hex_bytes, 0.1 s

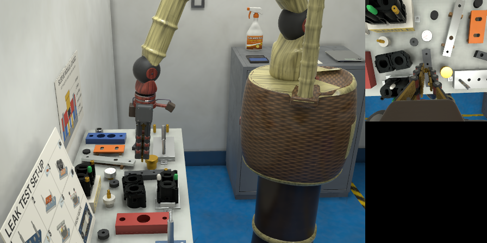R -128 660 1229, -8 100 0, -5 0 100, 10. Camera 1611, 0 41 91, 100 0 0

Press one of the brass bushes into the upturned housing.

78372177B800800800FFF
